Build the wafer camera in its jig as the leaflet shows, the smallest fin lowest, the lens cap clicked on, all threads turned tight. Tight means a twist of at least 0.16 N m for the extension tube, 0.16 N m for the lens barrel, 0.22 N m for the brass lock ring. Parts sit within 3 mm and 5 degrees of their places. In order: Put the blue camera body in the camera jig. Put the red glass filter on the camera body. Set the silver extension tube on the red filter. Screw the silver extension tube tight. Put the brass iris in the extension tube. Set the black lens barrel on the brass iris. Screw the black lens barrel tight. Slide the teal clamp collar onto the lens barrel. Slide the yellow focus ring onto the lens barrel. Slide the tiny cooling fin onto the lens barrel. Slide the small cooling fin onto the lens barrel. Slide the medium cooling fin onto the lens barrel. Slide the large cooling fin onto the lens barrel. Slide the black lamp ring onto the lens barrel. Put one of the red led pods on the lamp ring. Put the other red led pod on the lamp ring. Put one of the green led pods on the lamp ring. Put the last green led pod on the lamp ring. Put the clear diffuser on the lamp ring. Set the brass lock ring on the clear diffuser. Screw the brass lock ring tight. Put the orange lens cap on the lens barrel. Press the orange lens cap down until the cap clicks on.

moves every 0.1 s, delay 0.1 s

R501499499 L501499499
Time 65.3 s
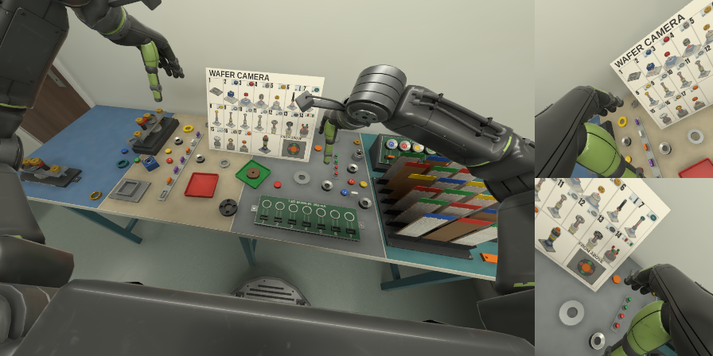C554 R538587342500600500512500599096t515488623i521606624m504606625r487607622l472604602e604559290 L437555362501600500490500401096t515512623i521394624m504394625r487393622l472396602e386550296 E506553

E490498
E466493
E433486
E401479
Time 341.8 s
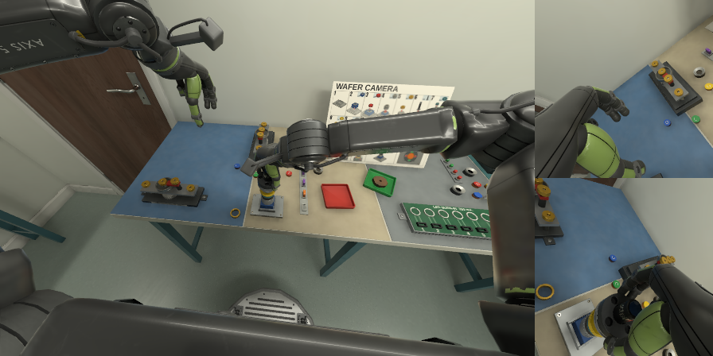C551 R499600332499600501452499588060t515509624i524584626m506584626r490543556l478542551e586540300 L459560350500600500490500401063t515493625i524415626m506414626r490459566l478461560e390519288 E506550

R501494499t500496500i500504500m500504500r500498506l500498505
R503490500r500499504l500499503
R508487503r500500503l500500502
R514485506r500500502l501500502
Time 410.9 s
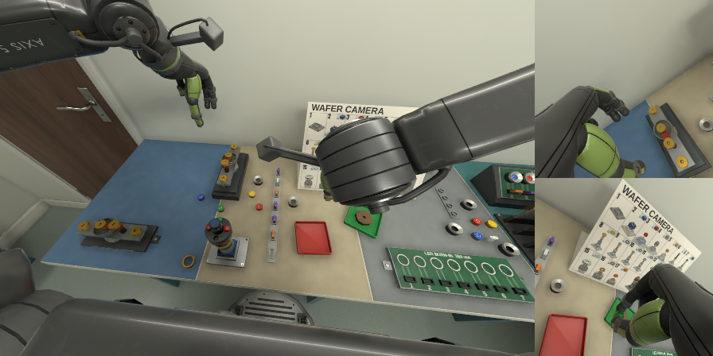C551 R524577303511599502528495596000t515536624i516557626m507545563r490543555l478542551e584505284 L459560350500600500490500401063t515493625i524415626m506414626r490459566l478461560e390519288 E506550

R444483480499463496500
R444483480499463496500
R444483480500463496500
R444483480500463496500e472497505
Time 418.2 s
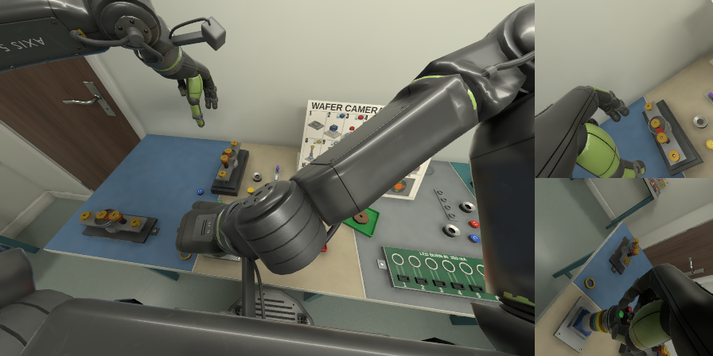C551 R473587281497595530400495507011t515529624i515565625m506543574r490540566l478539560e564520300 L460560350500600500490500401063t515493625i524415626m506414626r490459566l478461560e392518287 E506550

B476450530
B474445534
B473441536
B472440536
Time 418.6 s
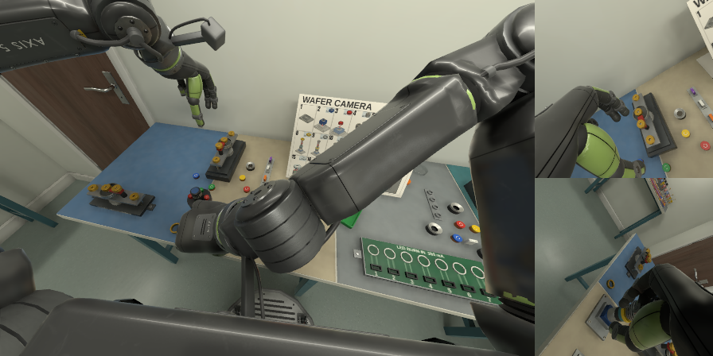C551 R472587282497595530400495507011t515529624i515565625m506543574r490540566l478539560e561520302 L460560350500600500490500401063t515493625i524415626m506414626r490459566l478461560e389519291 E506550

B472439537
B472440537
B473443535
B474446533
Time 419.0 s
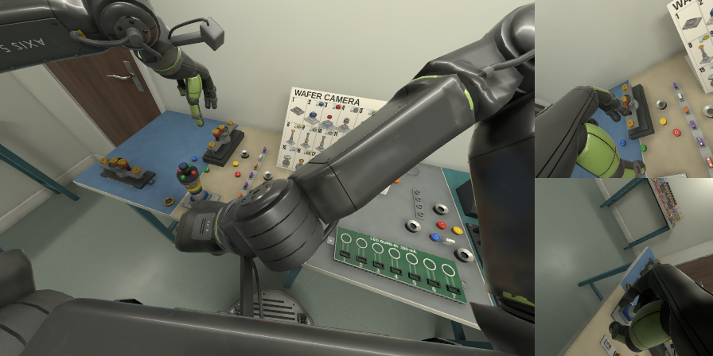C551 R472587282497595530400495507011t515529624i515565625m506543574r490540566l478539560e560521303 L459560351500600500490500401063t515493625i524415626m506414626r490459566l478461560e388519292 E506550

B477451530
B480459525
B484467520
B488475515
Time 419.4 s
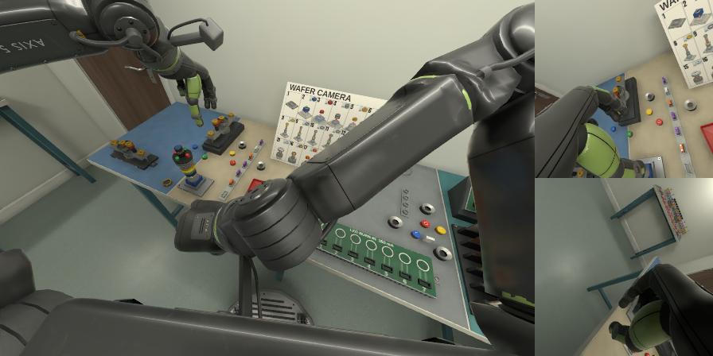C551 R471587283497595530400495507011t515529624i515565625m506543574r490540566l478539560e560521303 L459560351500600500490500401063t515493625i524415626m506414626r490459566l478461560e388519291 E506550

B492484510
B496493505
hold
hold
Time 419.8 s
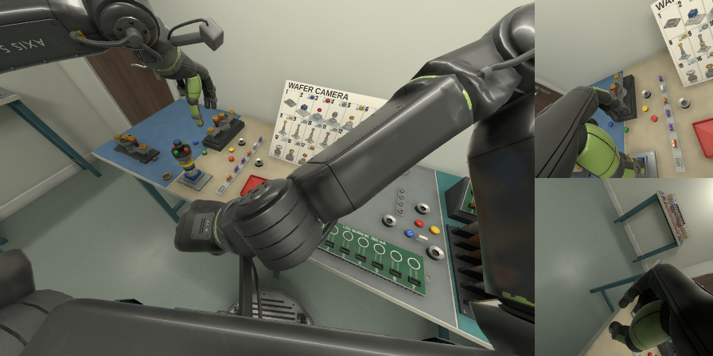C551 R472587282497595530400495507011t515529624i515565625m506543574r490540566l478539560e561521302 L459560351500600500490500401063t515493625i524415626m506414626r490459566l478461560e389519288 E506550

hold
hold
hold
hold
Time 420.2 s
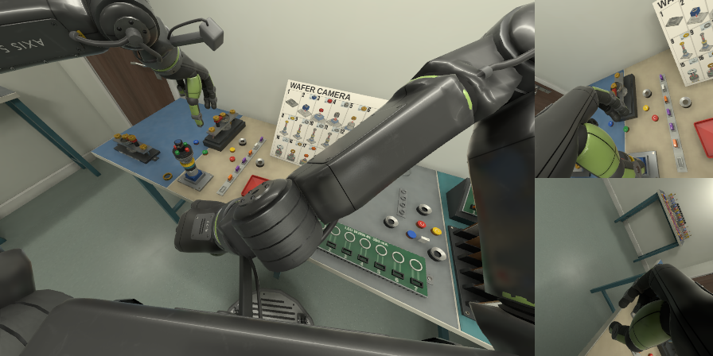C551 R472587282497595530400495507011t515529624i515565625m506543574r490540566l478539560e562521301 L459560350500600500490500401063t515493625i524415626m506414626r490459566l478461560e390519288 E506550

hold
hold
hold
hold
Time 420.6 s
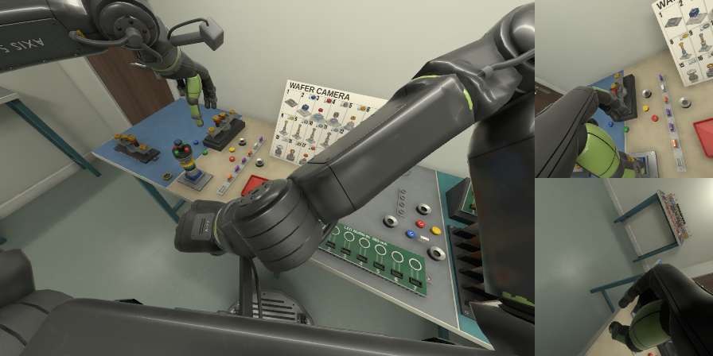C551 R472587282497595530400495507011t515529624i515565625m506543574r490540566l478539560e562521301 L459560350500600500490500401063t515493625i524415626m506414626r490459566l478461560e390519288 E506550

Rt500496501i500505501m500500503
Rt499485502i500517502m499503519
Rt500471501i502529501m498524541
Rt500466499i505529499m498551545
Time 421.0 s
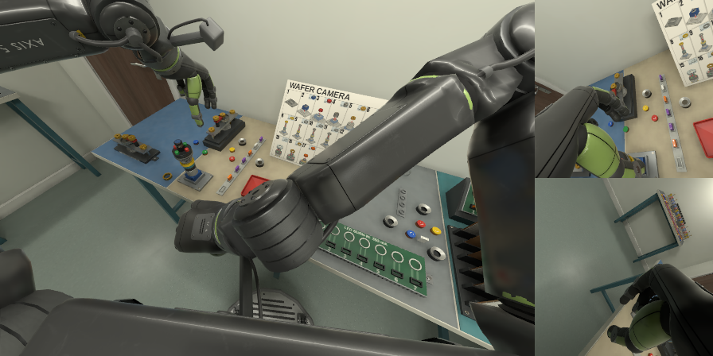C551 R472587282497595530400495507026t515520626i515577627m506544587r490540566l478539560e562521301 L459560350500600500490500401063t515493625i524415626m506414626r490459566l478461560e390519288 E506550

Rt501473497i507522497m501557529
Ri506512497m502536509
Rm502518500
hold
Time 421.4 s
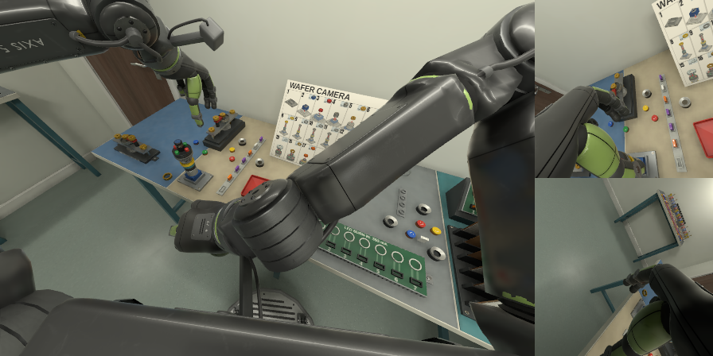C551 R472587282497595530400495507096t515488623i523605624m506602625r490540566l478539560e562521301 L459560350500600500490500401063t515493625i524415626m506414626r490459566l478461560e390519288 E506550

Ri501501500
Re499493497
Re499485493
Re498481490
